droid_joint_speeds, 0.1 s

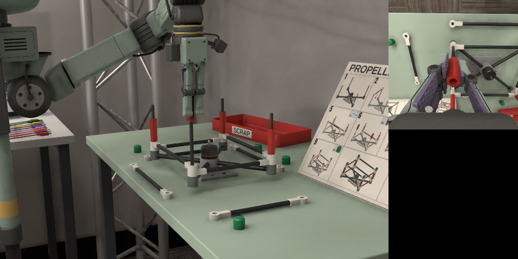R joints 16 113 75 92 -114 -103 79, 420 -455 196, 0 0 -100, 22 98 0, 16. Torso joints 578. Base. Camera -239 -1395 389, 57 80 -21, 81 -58 -3

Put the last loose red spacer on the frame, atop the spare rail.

[-0.01, -0.05, 0.02, 0.05, 0.04, 0.04, -0.01, 1.00, 0.000, 0.000, 0.000, 0.00]
